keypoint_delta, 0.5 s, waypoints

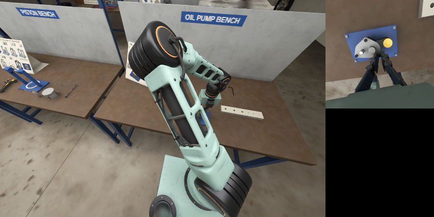R 247 587 380, 1 100 0, 99 -1 -13, 11. Base. Camera 672, 0 82 58, 100 0 0

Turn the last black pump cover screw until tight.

R500491499495499494505499506 B500500500
